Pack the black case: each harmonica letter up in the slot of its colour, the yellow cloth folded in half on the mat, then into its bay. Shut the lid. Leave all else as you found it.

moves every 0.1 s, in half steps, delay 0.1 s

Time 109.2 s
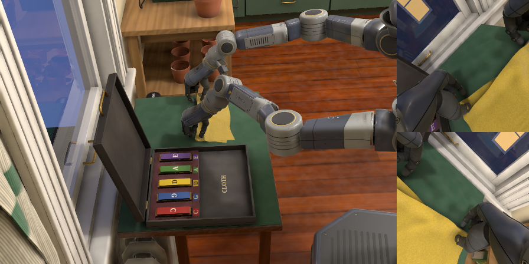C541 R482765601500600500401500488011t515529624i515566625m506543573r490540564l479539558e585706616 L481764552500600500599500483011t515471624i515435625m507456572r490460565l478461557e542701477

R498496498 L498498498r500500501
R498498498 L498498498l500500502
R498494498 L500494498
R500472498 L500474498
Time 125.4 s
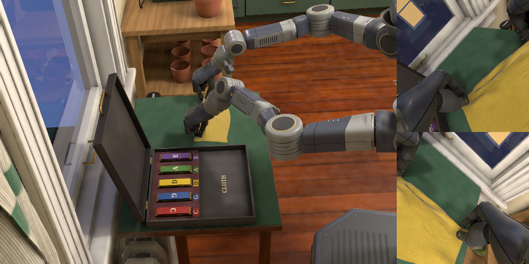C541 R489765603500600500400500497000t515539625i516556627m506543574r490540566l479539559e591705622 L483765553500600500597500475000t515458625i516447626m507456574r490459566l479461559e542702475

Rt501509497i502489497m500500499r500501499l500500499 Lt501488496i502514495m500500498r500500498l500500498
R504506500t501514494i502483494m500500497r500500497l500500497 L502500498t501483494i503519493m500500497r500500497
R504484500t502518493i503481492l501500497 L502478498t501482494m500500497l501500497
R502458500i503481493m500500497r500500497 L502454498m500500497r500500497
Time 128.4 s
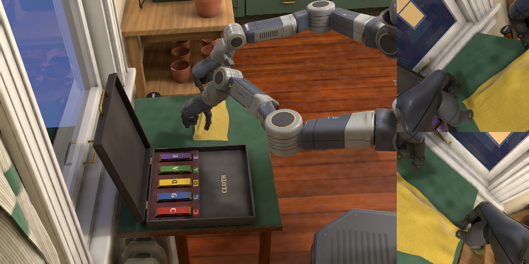C541 R489759603501600500400501497000t516539625i520553626m506545563r490543556l478542550e591701623 L482757555501600500597499475032t514486624i515420625m506457574r490460566l478460559e541699476

R500510498 L500508500l501500501
R500510498 L500508500t500499500l501500501
R502510498 L500512500
R502510498 L500516500e503504508
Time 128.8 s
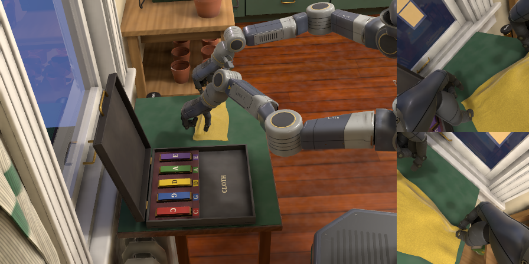C541 R489762603501600500400501497000t516539625i520553626m506545563r490543556l478542550e591703622 L482759555501600500597499475031t515485624i515421625m506457574r490460566l479461560e542700477

R502510498 L500524500e503506512
R502508496 L500530500
R502506496 L502522498
hold
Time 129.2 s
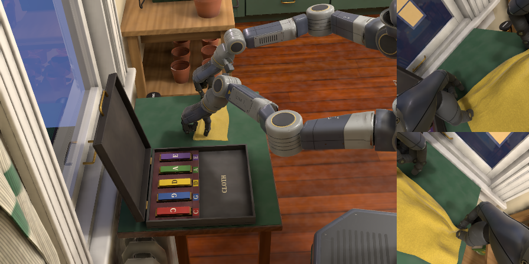C541 R489764603501600500400501497000t515539625i520552626m506545563r490543556l478542550e591704622 L481765555501600500597499475031t515485624i515422625m506457574r490460566l479461560e542702478

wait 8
L502500496t500495500i500505500
L504500496
L506500497
R502498498 L507500495t500496500i500505500
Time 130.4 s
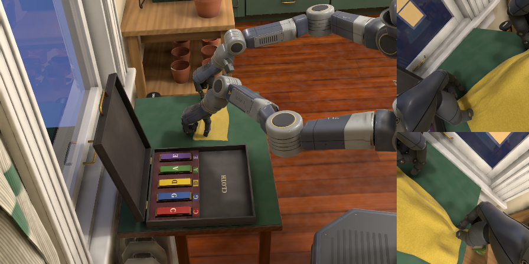C541 R489764603501600500400501497000t515539625i520552626m506545563r490543556l478542550e591705622 L482765555501600500597499475027t515483624i515424625m506457574r490460566l479461560e542702478

L507500495t500496500i500505500
L506500497t500496500i500505500
L506500497t500496500i500506500
L508500497t500496500i500506500
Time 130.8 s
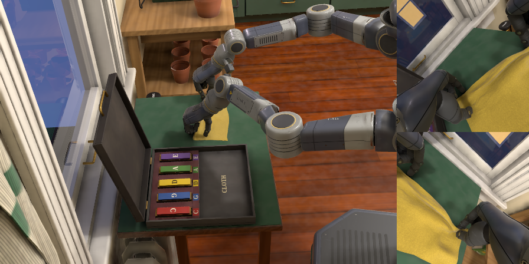C541 R489764603501600500400501497000t515539625i520552626m506545563r490543556l478542550e591705622 L483765555501600500597500475021t515479624i515428626m506457574r490460566l479461560e542702477

L508500497t500496500i500506500
L506500497t500496500i500507500
L507500495t500496500i500507499
L509500495t500496500i501508499
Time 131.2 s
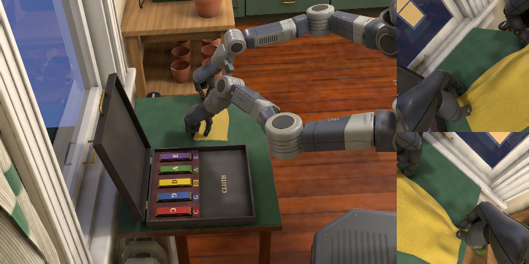C541 R489764603501600500400501497000t515539625i520552626m506545563r490543556l478542550e591705622 L484765555500600500597500475015t515475624i515433626m506457574r490460566l479461560e542702476

Lt500496500i501507500
L506500497t500496500
L506502497t500496500i501506500
L506502497t500495500i501509499
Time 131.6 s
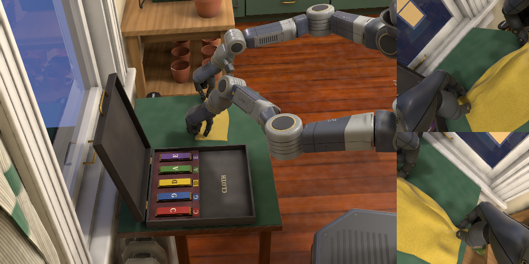C541 R489764603501600500400501497000t515539625i520552626m506545563r490543556l478542550e591705622 L485765554500600500597500475007t515470624i516439626m506457574r490460566l479461560e542703475

L508502497t500495500i501510499
L510502497t500495500i501509498
L508502497t499495500i501509498
L508502497t499495500i501508498
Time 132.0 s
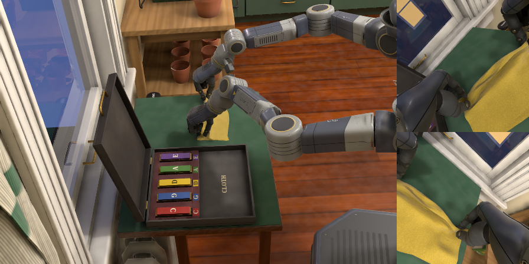C541 R489764603501600500400501497000t515539625i520552626m506545563r490543556l478542550e591705622 L486765554500600500597500476000t515465625i516445627m506457574r490460566l479461560e542703474

L508502497t500495500i501502500
L509502495t500494500i500501500
L508502497t500494500
Lt500494499
